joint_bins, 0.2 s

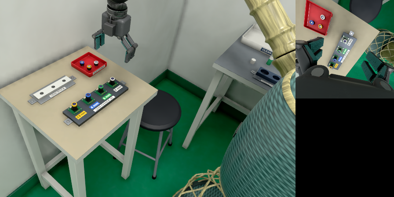R joints 122 20 72 98 119 81 150, 690 75 967, 1 0 -100, -98 -18 -1, 112. Torso joints 452. Base. Camera 230 625 1480, 33 -63 -71, -80 -59 15

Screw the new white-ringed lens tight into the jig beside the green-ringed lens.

130 128 129 126 131 131 127 255 128 128 128 128
